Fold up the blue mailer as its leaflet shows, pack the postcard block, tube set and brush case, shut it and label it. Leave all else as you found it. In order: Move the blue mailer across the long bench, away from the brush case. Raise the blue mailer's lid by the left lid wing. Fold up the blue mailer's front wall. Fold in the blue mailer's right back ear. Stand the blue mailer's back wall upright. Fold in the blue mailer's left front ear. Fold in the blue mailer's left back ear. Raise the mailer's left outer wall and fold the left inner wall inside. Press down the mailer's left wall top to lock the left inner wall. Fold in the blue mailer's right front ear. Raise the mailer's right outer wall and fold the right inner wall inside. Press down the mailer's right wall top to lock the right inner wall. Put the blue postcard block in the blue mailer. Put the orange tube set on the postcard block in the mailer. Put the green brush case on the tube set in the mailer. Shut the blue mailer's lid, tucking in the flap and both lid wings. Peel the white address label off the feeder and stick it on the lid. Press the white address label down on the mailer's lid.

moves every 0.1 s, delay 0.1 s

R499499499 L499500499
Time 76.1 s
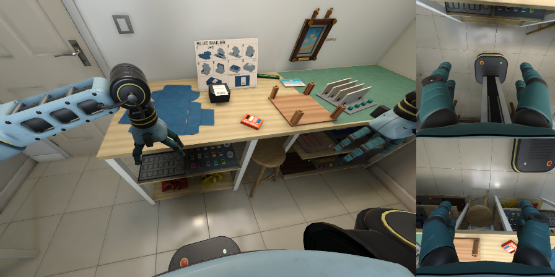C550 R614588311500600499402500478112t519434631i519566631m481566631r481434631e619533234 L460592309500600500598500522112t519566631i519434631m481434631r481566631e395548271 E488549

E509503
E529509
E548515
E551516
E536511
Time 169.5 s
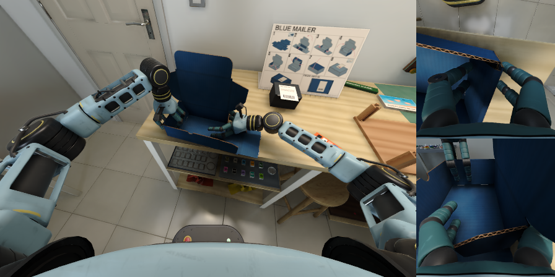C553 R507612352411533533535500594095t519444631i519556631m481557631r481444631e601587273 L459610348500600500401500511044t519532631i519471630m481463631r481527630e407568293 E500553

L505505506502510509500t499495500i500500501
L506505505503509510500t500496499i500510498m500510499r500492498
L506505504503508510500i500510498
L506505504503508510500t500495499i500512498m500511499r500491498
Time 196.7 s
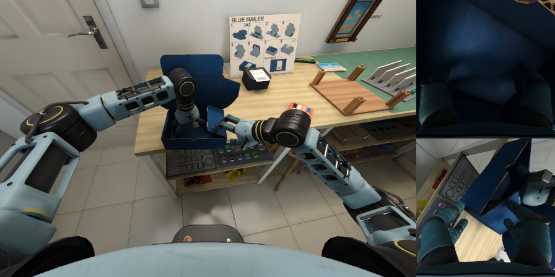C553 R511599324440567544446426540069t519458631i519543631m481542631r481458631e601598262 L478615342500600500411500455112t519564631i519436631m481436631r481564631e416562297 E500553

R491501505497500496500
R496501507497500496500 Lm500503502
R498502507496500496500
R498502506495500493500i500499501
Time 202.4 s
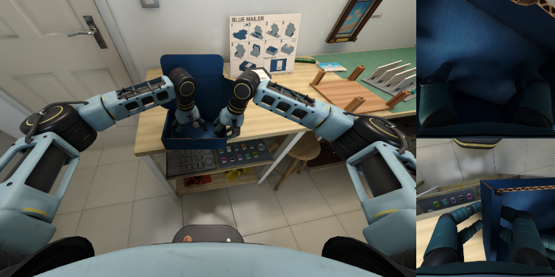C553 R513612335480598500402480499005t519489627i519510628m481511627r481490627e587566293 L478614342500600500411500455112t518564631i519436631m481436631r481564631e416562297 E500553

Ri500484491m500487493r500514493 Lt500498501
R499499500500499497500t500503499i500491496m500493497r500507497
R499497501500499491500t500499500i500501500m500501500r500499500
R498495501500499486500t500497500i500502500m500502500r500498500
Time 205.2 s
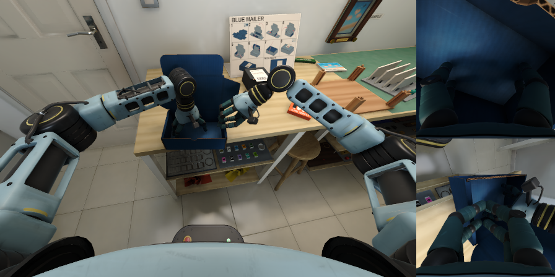C553 R510594336430572499428430499000t519495632i519507632m481503629r481486630e599572284 L478614342500600500411500455112t519564631i519436631m481436631r481564631e416562297 E500553

R500512500t500504498
R499513500m500499500 Lm500504501
R499515500 Lt500497500r500498501
R498515500499500499500t500507497i500487494m500491496r500501501
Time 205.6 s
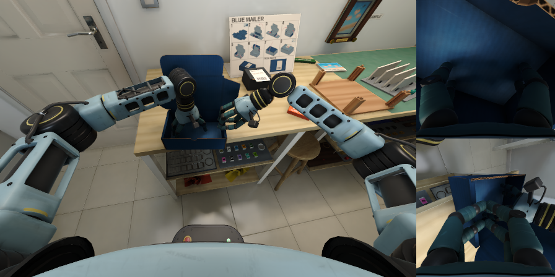C553 R510596336427569500431427498000t519496631i519507632m481505630r481492627e600575282 L478615342500600500411500455112t519564631i519436631m481436631r481563630e416562297 E500553

Rt500516490i500471482m500476485r500514493
Rt500523484i500459469m500465472r500524485 Lr500498501
Rt500522484i500458467m500464471r500523484
Rr500521486 Lt500498501
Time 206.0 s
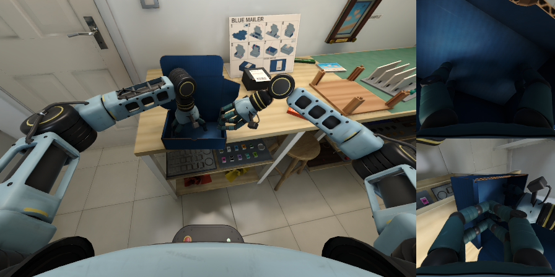C553 R510598337428569500431428499000t519501628i519509632m481505630r481497624e600575282 L478615342500600500411500455112t519564631i519436631m481436631r481564631e416562298 E500553

Rt500520486
Rr500520487 Lr500498502
hold
R497506500 Lt500497502
R497491500 L499507499i500504502r500498501
R500475498499500499500t500519487i500459468m500465472r500520488 Lm500503502
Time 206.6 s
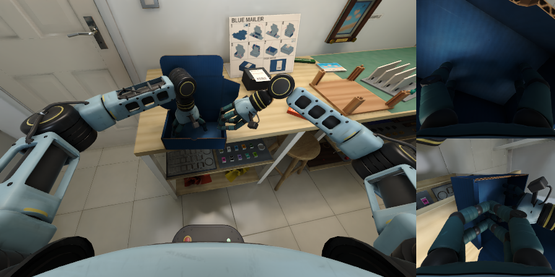C553 R510598337428570500430428499000t519501628i519509632m481505630r481498624e600575282 L478614342499600500411500455112t519564631i519436631m481436631r481564632e416562298 E500553

R514466490500500495500t500503499i500475487m500482490r500504501 L499507499
R533466480500500489500t500469508i500520505m500525506r500467512 L499506500
R547473474500500484500t500439503i500553501m500557502r500445508 L498506507t500499500i500503501
R555478472500500482500i500559499m500560500r500443503e527473479 L496506515t500496501i500508502m500508502r500494502
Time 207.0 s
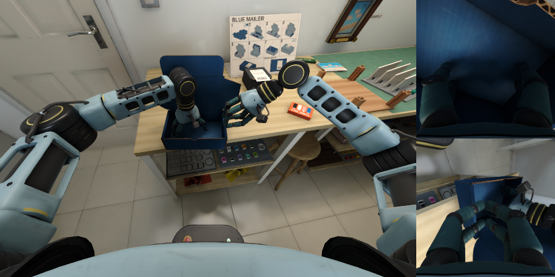C553 R516588333433574500426433499013t519483634i519512634m481512634r481484632e603571281 L478614342499600500411500455111t519564632i519436632m481436632r481564632e416562297 E500553

R558482473500500480500t500463495m500543495r500461496e526474477 L494507523t500492502i500513503m500514503r500487503
R559487474499500479500t500486496e523476476 L493507526t500490503i500516504m500517504r500483504
R560489475499500478500 L493507527t500492502i500513503m500513503r500487503
R560491476499500477500 L492508528t500497501i500507502m500507502r500493502
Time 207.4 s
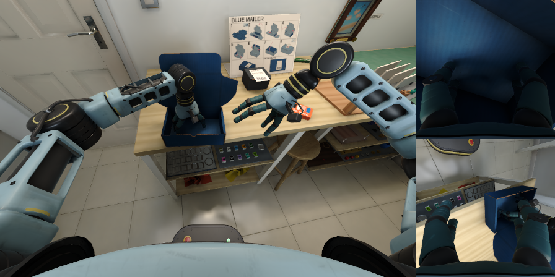C553 R535583324450587500413450499112t519435632i519564632m481564632r481436632e611563274 L477614348500600500410500456100t519558633i519442633m481442633r481558633e419562299 E500553

R560491476499500477500 L492509528t500501499i500502500m500502500r500498500
R561491476499500477500r500499500 L492508527t500503499i500498500m500499500r500501500
R561491476499500477500 L494503520t500504499i500497499m500497499r500502499
R558491477499500478500 L496497512i500496499m500497499r500503499
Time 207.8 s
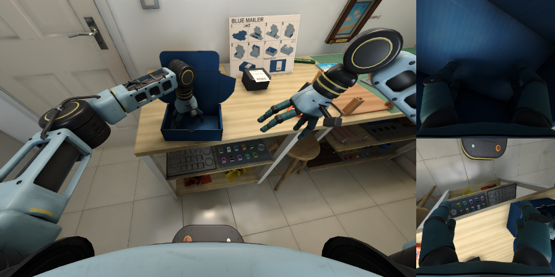C553 R556580316473596501404473499112t519434631i519566631m481566631r481434631e617558266 L475614357500600500410500456099t519559633i519443633m481443633r481557633e424561300 E500553

R541493483499500484500 L498492506t500503499m500497499r500504499
R522495489 L500484500500500501500t500498500i500503500m500503500r500498500
L503469491500506500500t500487502i500520503m500520503r500481503
R502499497 L506455484501512499500t500475503i500538501m500538501r500462501
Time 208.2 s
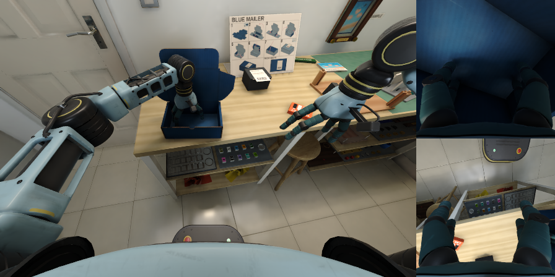C554 R569578310488599500401488499112t519434631i519566631m481566631r481434631e621555257 L475612358499600499410498456101t519560632i519443633m481443633r481558633e426559299 E500553

L506446482501516499500t500468500i500547495m500547495r500453495
L502444482500517498500
L492448481500516498500t500497500i500507499m500507499r500493499e483478495
L481454478500515496500t500524501i500469504m500469504r500531504
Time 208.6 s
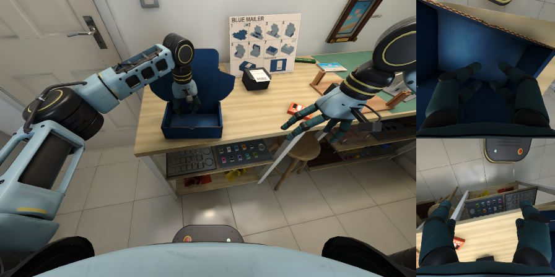C553 R569578310489599500401489499112t519434631i519566631m481566631r481434631e621554257 L477595353500600501404500471024t519527633i519488631m481488630r481513631e423554299 E500553

L468463472501513495500t500535498i500449501m500449501r500548501
L458470467500512494500t500530496i500455497m500455497r500545497
L452478463500510495500i500472495m500472495
L450485461500508496500
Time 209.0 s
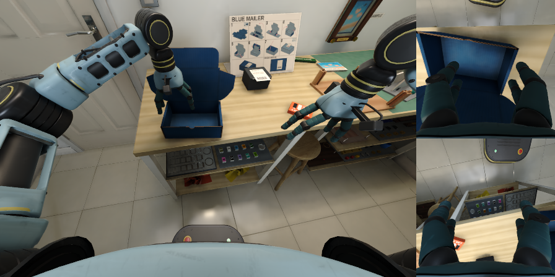C553 R569578310489599500401489499112t519434631i519566631m481566631r481434631e621554257 L467582344506600502401506486105t519563632i519442633m481442633r481558633e411549295 E500553

L450491459499506497500m500495499
L450495458499505498500
L450497458499504499500
L450498458499504500500e458502456
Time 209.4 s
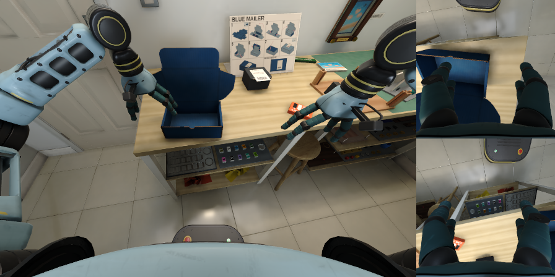C553 R570578310489599500401489499112t519434631i519566631m481566631r481434631e621554257 L451579331510600502401510493112t519566631i519434631m481434631r481566631e394550284 E500553

L449498458499504500500e461500452
L449498457e464499448
L450498457498503500500
L453498459498503499500
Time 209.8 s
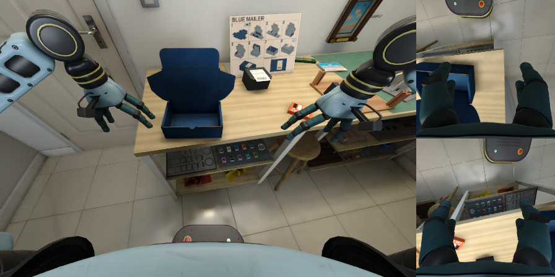C553 R570578310489599500401489499112t519434631i519566631m481566631r481434631e621554257 L437578320510599502401510496112t519566631i519434631m481434631r481566631e381551269 E500553

L466499470
L481500483499502500500
hold
hold
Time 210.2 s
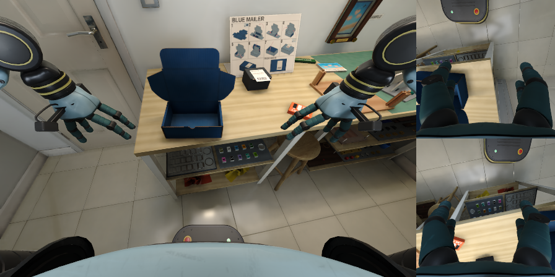C553 R570578310489599500401489499112t519434631i519566631m481566631r481434631e621555258 L425578309511599501401511499112t519566631i519434631m481434631r481566631e374551254 E500553

hold
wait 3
R500499498
hold
hold
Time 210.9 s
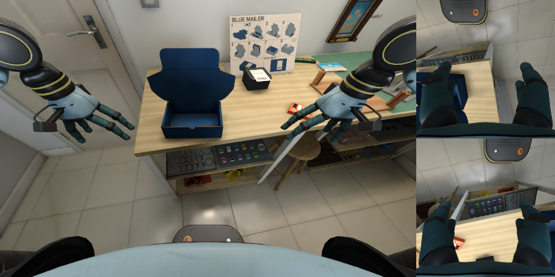C553 R570578310489599500401489499112t519434631i519566631m481566631r481434631e621555257 L425578309510599500401510500112t519566631i519434631m481434631r481566631e374551254 E500553

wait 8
L500499499
hold
hold
E491499
E468495
E435489
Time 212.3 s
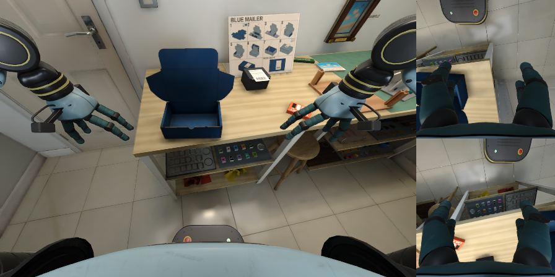C553 R568578311489599500401489497112t519434631i519566631m481566631r481434631e621555259 L423578308510599500401510498112t519566631i519434631m481434631r481566631e373551252 E499553

E404484
E388481
R501500499 E392482
E417486
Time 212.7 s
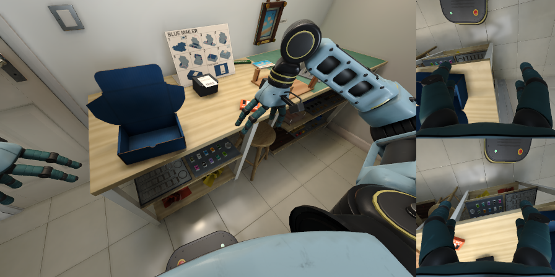C550 R532579331490599496409489460112t519434631i519566631m481566631r481434631e600556303 L399580273510599504409510461112t519566631i519434631m481434631r481566631e374552202 E477549

hold
hold
hold
hold
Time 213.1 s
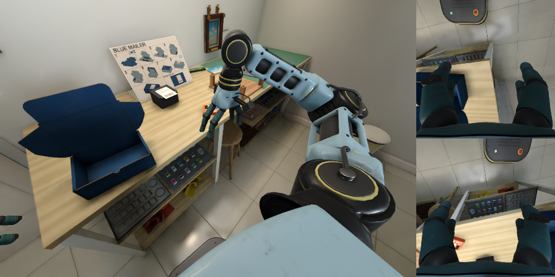C547 R508580335491599494420489441112t519434631i519566631m481566631r481434631e581557323 L391580250508599506420510441112t519566631i519434631m481434631r481566631e382553175 E464547

hold
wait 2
B500499501
B500494504
B500485510
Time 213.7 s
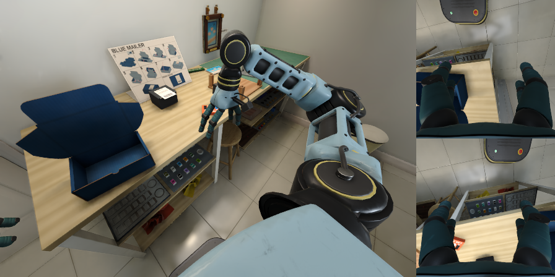C547 R508580335492599494420490441112t519434631i519566631m481566631r481434631e581557323 L391581249508599506420511441112t519566631i519434631m481434631r481566631e382553175 E464547

R502500500 B500476516
B501467522
B501460527
B502453532
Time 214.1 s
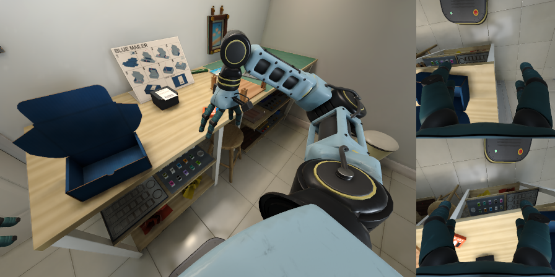C547 R508580336492599494420490441112t519434631i519566631m481566631r481434631e580557321 L391581250508599506420511441112t519566631i519434631m481434631r481566631e381553175 E464547

B502447537
B502441541
B502436544
B503432546
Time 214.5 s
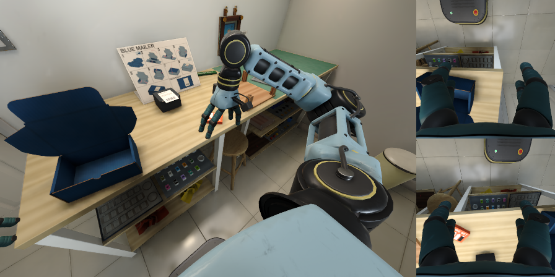C547 R508580336492599494420490441112t519434631i519566631m481566631r481434631e580557320 L391581249509599506420511441112t519566631i519434631m481434631r481566631e379553175 E464547

B503430547
B503429548
B504428549
B504429549
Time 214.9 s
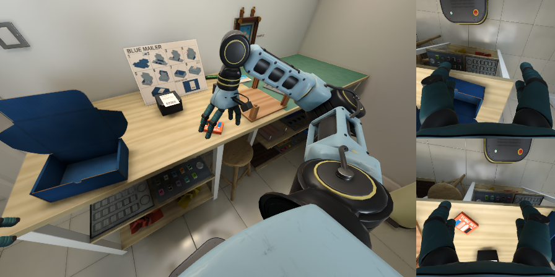C547 R508580336492599494420489441112t519434631i519566631m481566631r481434631e579557320 L391581249508599506420510441112t519566631i519434631m481434631r481566631e378553175 E464547

B503431548
B503434545
B502438542
B502443539
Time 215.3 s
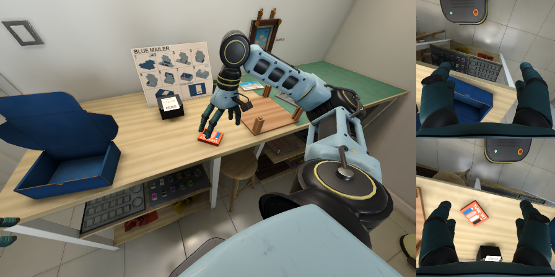C547 R508580335491599494420489441112t519434631i519566631m481566631r481434631e580557323 L391580249508599506420510441112t519566631i519434631m481434631r481566631e382553175 E464547

B502449535
B502455531
B501463525
B500471520
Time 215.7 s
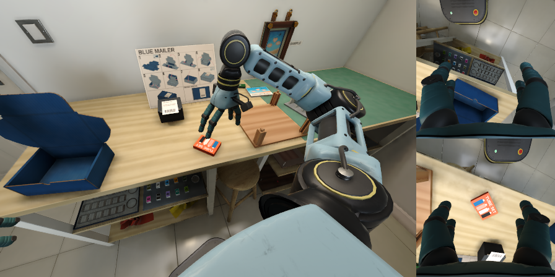C547 R508581335491599493420489441112t519434631i519566631m481566631r481434631e579557321 L391580249508599506420510441112t519566631i519434631m481434631r481566631e380553174 E464547

B500479514
B500488508
B499495504
B496495505
